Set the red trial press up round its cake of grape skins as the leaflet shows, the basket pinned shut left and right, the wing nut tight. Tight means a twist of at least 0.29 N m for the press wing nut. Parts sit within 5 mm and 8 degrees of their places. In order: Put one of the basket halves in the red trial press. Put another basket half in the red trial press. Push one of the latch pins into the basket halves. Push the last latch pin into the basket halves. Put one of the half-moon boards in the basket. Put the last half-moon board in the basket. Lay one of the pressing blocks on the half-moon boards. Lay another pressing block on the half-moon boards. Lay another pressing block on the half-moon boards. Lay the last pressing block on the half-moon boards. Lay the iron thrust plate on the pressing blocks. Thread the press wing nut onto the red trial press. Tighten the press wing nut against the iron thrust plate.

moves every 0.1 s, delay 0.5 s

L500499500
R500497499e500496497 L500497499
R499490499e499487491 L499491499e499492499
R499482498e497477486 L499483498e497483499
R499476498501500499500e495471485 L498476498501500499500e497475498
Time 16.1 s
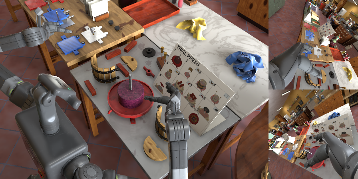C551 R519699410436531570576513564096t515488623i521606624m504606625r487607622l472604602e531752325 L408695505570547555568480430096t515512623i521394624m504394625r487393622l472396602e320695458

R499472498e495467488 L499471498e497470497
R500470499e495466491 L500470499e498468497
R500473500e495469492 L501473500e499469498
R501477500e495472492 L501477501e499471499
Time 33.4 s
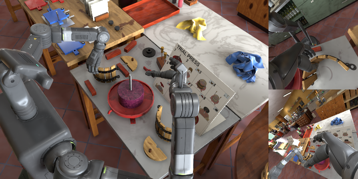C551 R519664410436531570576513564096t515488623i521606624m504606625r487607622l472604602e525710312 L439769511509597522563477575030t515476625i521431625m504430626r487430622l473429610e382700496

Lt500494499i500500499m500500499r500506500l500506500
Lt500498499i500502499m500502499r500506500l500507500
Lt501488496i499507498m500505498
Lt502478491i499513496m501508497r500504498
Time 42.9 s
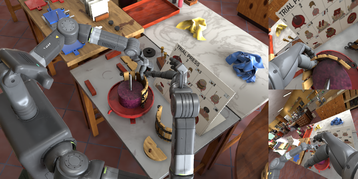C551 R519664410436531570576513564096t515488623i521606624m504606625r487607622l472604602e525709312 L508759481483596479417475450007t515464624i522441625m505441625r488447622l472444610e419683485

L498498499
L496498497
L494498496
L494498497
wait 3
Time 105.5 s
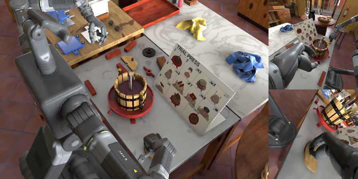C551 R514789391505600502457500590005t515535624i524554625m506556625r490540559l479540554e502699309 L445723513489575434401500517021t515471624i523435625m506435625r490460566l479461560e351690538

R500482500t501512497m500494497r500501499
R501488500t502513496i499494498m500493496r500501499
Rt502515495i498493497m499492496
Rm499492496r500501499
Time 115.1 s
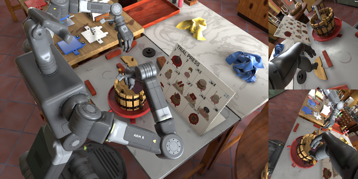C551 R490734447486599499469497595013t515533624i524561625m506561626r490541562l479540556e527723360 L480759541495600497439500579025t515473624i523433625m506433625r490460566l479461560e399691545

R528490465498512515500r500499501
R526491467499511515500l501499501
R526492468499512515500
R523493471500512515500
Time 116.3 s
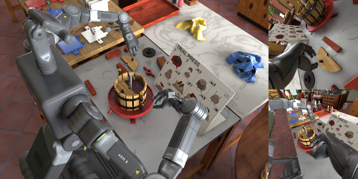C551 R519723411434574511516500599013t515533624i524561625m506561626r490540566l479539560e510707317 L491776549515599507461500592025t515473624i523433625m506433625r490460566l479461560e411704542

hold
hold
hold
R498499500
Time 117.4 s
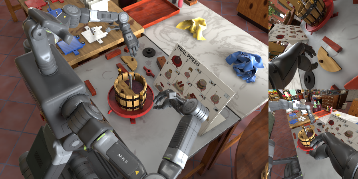C551 R519723411434574511517500599013t515533624i524561625m506561626r490540566l479539560e510706317 L491776549516599507461500592025t515473624i523433625m506433625r490460566l479461560e410704542

L502526500
L502524501
L501519501
L501514500t500498500i500502500m500503500
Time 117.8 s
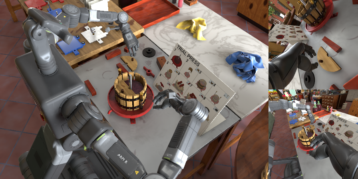C551 R518723411434574511517500599013t515533624i524561625m506561626r490540566l479539560e510706317 L490776550516598507461500592025t515473624i523433625m506433625r490460566l479461560e410703542

L500508500t500496500i500504500m500505500e505502497
L499504500t500496500m500505500
L499501500t500496500i500504500m500505500
Lt500497500i500504500m500505500
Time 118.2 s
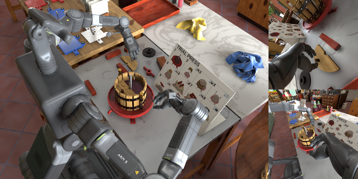C551 R518723411434574511517500599013t515533624i524561625m506561626r490540566l479539560e510706317 L492786550516599506461500592025t515473624i523433625m506433625r490460566l479461560e413709540

Lt500497500i500504500m500505500
Lt500497500i500504500m500505500
Lt500496500i500504500m500505500
Lt500501500i500504500m500501499
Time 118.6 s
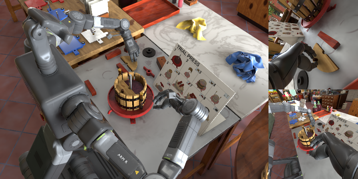C551 R518723411434574511517500599013t515533624i524561625m506561626r490540566l479539560e510706317 L492789550516599507461500592017t515470624i523437625m506438625r490460566l479461560e416711539

Li500505500m500500499
Li500503500
Lt500492498i500501499m500504499r500500499l500500499
Lt501486497i499502499m500506498r500500497l500500497
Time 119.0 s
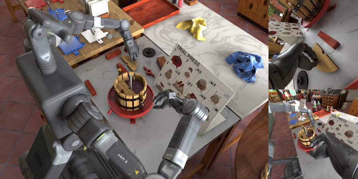C551 R518723411434574511517500599013t515533624i524561625m506561626r490540566l479539560e510706317 L492789550516599507461500592009t515467624i523442625m506443626r490460566l479461560e416711539

Lt501488497l501500497
Li499505498m500506497r500500497l501499497
L499498500r500500497l501499497
L499496500t501490497
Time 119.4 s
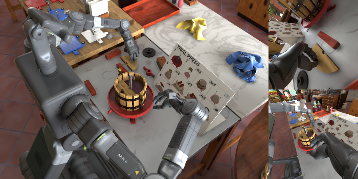C551 R518723411434574511517500599013t515533624i524561625m506561626r490540566l479539560e510706317 L492789550516599507461500592009t515469624i524445626m506444625r490460566l479461560e416711539

L499494500r500500497l500500498
L499492500t501489497l500500498
L499488500r499500497l500500498
L499484500i498506498l500499498
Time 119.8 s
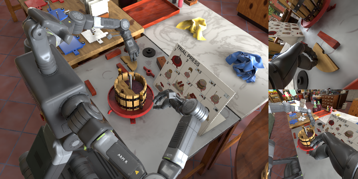C551 R518723411434574511517500599013t515533624i524561625m506561626r490540566l479539560e510706317 L492789550516599507461500592006t515465624i524444625m507445625r490460563l479460556e416711539

L499482500t501488496m499506497r500499498
L499482499t501487495i498507497m499507497l500499499
L499487500t501486495r500499499l500499499
Li499508497r500499499
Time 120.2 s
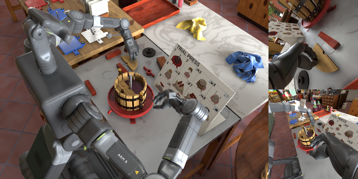C551 R518723411434574511517500599013t515533624i524561625m506561626r490540566l479539560e510706317 L492788550516599507461500592005t516465624i524444625m507445625r491460559l479460553e415710539

hold
hold
Lt500487496r499499499
L499499499
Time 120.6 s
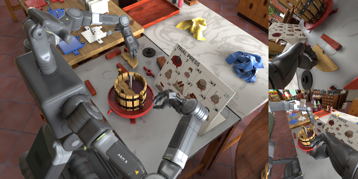C551 R518723411434574511517500599013t515533624i524561625m506561626r490540566l479539560e510706317 L492781550516598507461500592005t516465624i523444625m506446625r490459557l479459551e413707540

hold
hold
hold
L500485497
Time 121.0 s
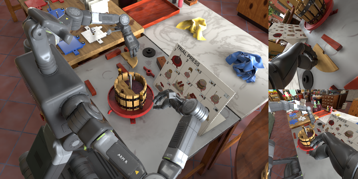C551 R518723411434574511517500599013t515533624i524561625m506561626r490540566l479539560e510706317 L492781550516598507461500592004t516464624i524444625m506446625r490458556l478458551e413706541

L501470494e493480505
L503456488500500501500
L504452482
L507449476499499502500
L509449470498499502500e498473501
L510453465e502475500
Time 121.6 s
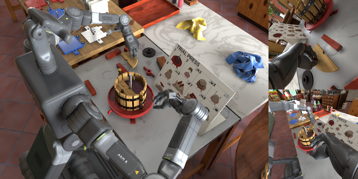C551 R518723411434574511517500599013t515533624i524561625m506561626r490540566l479539560e510706317 L492780550516599507461500592004t516464624i524444625m506446625r490457556l478458551e413706541

L511455461498500502500e505476498
L512460457498499502500e507479497
L514463453498499502500e511477494
L514471449498499502500e513480493
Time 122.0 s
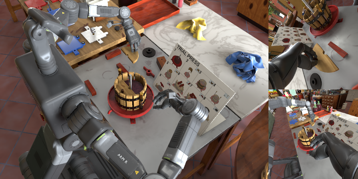C551 R518723411434574511517500599013t515533624i524561625m506561626r490540566l479539560e510706317 L494762543514599507460500592004t516464624i524444625m506446625r490457556l478458551e409696543

L514477447498499502500e517485492
L513483445498499502500e519488491
L513489443498499502500e521487489
L509500443497499502500e521491489
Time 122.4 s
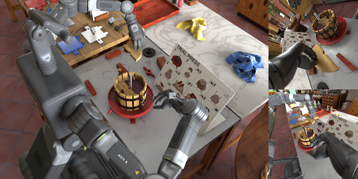C551 R518723411434574511517500599013t515533624i524561625m506561626r490540566l479539560e510706317 L498745529512599505460500591004t516464624i524444625m506446625r490457556l478458551e411686542

L506506443497499502500
L498514450498499502500
L491517457498499502500
L484516468i497509496e503499498
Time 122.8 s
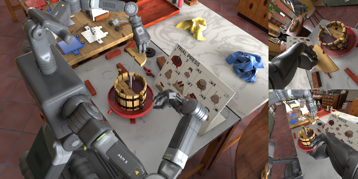C551 R518723411434574511517500599013t515533624i524561625m506561626r490540566l479539560e510706317 L504735508509600503458501591004t516464624i524444625m506446625r490457556l478458551e417679539

L482512478e499498500
L487506489e497497501
hold
L498500500
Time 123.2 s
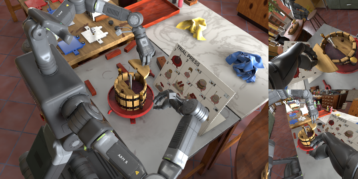C551 R519723411434574511517500599013t515533624i524561625m506561626r490540566l479539560e510706317 L507738486505600500457502590004t516464624i524444625m506446625r490457556l478458551e425677535

hold
L499499500
hold
hold
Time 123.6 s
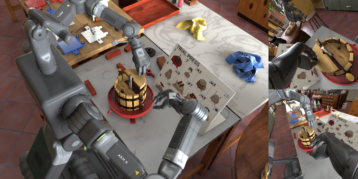C551 R518723411434574511517500599013t515533624i524561625m506561626r490540566l479539560e510706317 L501743476504600499456503590004t516465624i523444625m506446625r490457556l478458551e425676535

L497499499501500499500
L495501498501501499500
L495503498
L497506499
L499507500
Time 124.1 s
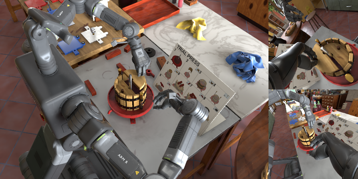C551 R518723411434574511517500599013t515533624i524561625m506561626r490540566l479539560e510706317 L501743476504600499456503590004t516465624i523444625m506446625r490457556l478458551e425676535

L499507501
L499507501
L498508500
L498511500
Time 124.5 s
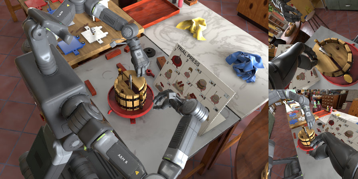C551 R518723411434574511517500599013t515533624i524561625m506561626r490540566l479539560e510706317 L500745475505600500457502590004t516465624i523444625m506446625r490457556l478458551e425676535

L498513500
L499513500
L499510500e504502498
L499506500e503498498
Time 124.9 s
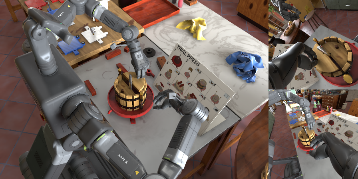C551 R518723411434574511517500599013t515533624i524561625m506561626r490540566l479539560e510706317 L500748476505600500457502590004t516465624i523444625m506446625r490457556l478458551e425678535

L499501501e501498499
hold
hold
hold
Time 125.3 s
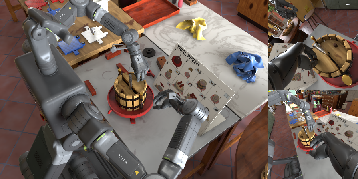C551 R518723411434574511517500599013t515533624i524561625m506561626r490540566l479539560e510706317 L500753475505600500457502590004t516465624i523444625m506446625r490457556l478458551e426681535

hold
L499500500501500500500
L499501501
L499502501
L499504501
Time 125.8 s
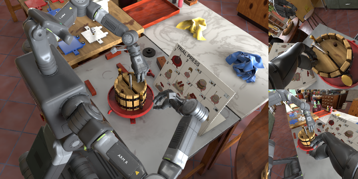C551 R518723411434574511517500599013t515533624i524561625m506561626r490540566l479539560e510706317 L500754476505600500457502590004t516465624i523444625m506446625r490457556l478458551e427681535

L498506500500499499500
L498508500
L499508500
L499507500
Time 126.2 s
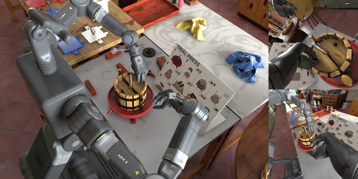C551 R518723411434574511517500599013t515533624i524561625m506561626r490540566l479539560e510706317 L500755476505600501457501590004t516465624i523444625m506446625r490457556l478458551e427680535

L499504500
hold
hold
hold
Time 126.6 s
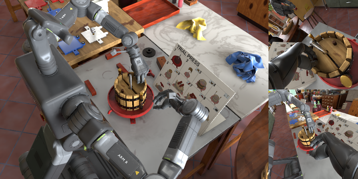C551 R518723411434574511517500599013t515533624i524561625m506561626r490540566l479539560e510706317 L500758476506600501456502590004t516465624i523444625m506446625r490457556l478458551e427682535

Lt499487495i499508497
hold
hold
L499499501500501500500t500493499i499504499m500503499
Lt501500500i499500500m500501500
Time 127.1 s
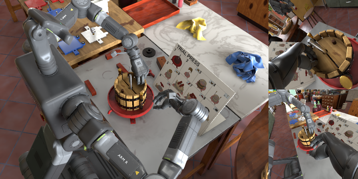C551 R518723411434574511517500599013t515533624i524561625m506561626r490540566l479539560e510706317 L500759476506600501456502590004t516465624i523444625m506446625r490457556l478458551e428683535

Lt500501500i499499500m500499500
L498499500t500502500i500498500m500498500
Lt500502500i500498500m500497500
L498496500
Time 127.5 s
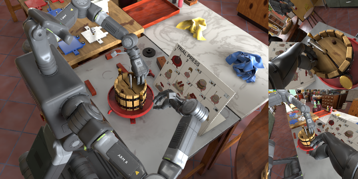C551 R518723411434574511517500599013t515533624i524561625m506561626r490540566l479539560e510706317 L500759476506600501456502590004t515465624i524444625m506446625r490457556l478458551e428683535

L498485501500499500500
L498473502500497500500t500499500
L496469508499491502500
L492473514498485503500i500499500m500497500r500500503l500501503e484476503
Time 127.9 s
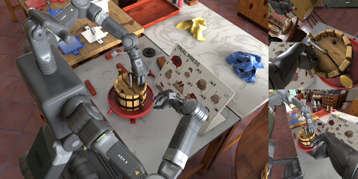C551 R518723411434574511517500599013t515533624i524561625m506561626r490540566l479539560e510706317 L500759476506600501457502590009t515467624i524442625m506444625r490457556l478458551e428683535

L490482521497481504500r500501504e479477505
L489489523497480504500t500501500i500497500m500496500r500502507l501502506
L488495525497480504500t500507500i500492500m500492500
L487497525497481503500t500512500i500487500m500487500r500499503l500500503
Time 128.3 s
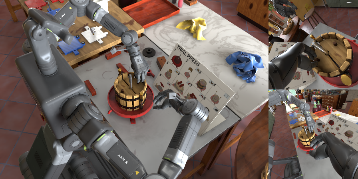C551 R518723411434574511517500599013t515533624i524561625m506561626r490540566l479539560e510706317 L500753476505600501455502589011t515468624i524441625m506443625r490457556l478458551e426681535

L487499526497481503500t500513500i500488500m500487500r500500502l500500502
L487501527497480503500m500492500r500500502l500500502
L486503528497480503500t500504500e474499507
L486504528496480503500r500501501e474506508
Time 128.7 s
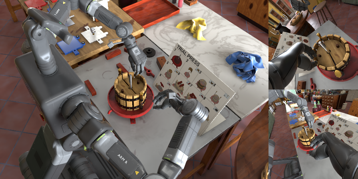C551 R518723411434574511517500599013t515533624i524561625m506561626r490540566l479539560e510706317 L497747484500600498434502575014t515468624i524439625m506439625r490459562l479460556e419672537

L486506529496480502500e472510509
L486507529496481502500e474509507
L485508529496481502500e473513507
L485509529495480502500e471518507
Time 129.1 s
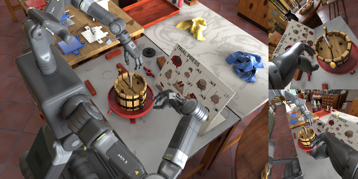C551 R518723411434574511517500599013t515533624i524561625m506561626r490540566l479539560e510706317 L492747494497600493416501555041t515481624i524425625m506425625r490459565l478461559e409669539

L486510529496480501500e469522507
L486513529496480501500e472523505
Re500498500 L486514529496480500500e473522503
L486515528495480500500
